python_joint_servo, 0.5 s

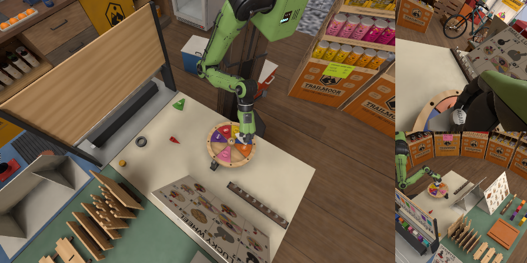R joints -17 19 135 -83 28, 370 -243 109, 1 -2 -100, 96 -29 2, 23, tips 15 26 124, 24 62 125, 7 64 125, -10 43 56. Torso joints 829. Base. Camera 645 -534 849, -45 11 -89, 35 93 -6
arm.servo_j([-0.303, 0.329, 2.358, -1.443, 0.490])
arm.gripper.move(0.023)
arm.move_thumb(0.015, 0.026, 0.124)
arm.move_index(0.024, 0.062, 0.125)
arm.move_middle(0.007, 0.064, 0.125)
arm.move_ring(-0.010, 0.043, 0.056)
torso.move(0.829)
base.move(0.000, 0.000, 0.000)

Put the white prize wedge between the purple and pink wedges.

arm.servo_j([-0.331, 0.364, 2.377, -1.440, 0.539])
arm.gripper.move(0.008)
arm.move_thumb(0.016, 0.039, 0.121)
arm.move_index(0.023, 0.055, 0.123)
arm.move_middle(0.006, 0.058, 0.123)
